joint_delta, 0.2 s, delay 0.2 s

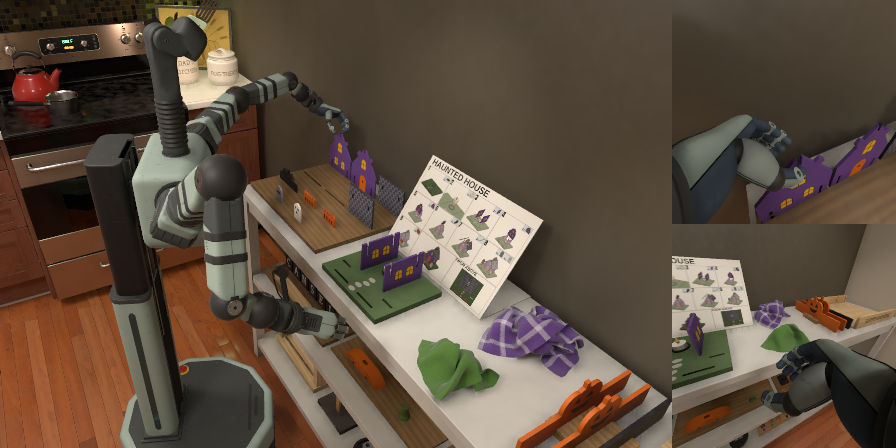R joints 151 33 -61 123 -66 -1 -13, 400 -394 140, 30 64 -71, 91 -42 0, 34, tips 13 16 104, 18 62 105, 4 63 105, -10 64 103. L joints 110 73 72 44 50 -41 -61, 545 565 182, 28 -65 -71, -92 -40 1, 34, tips 13 -16 104, 18 -62 105, 3 -63 105, -10 -63 102. Torso joints 727. Base. Camera 288 -1240 943, 12 83 -54, 99 -12 3

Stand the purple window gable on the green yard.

R500500500500500500500501t499501500i500500500m500501500r500501500 L481509509514480507512501t500500500m500501500r500500500 B500500500
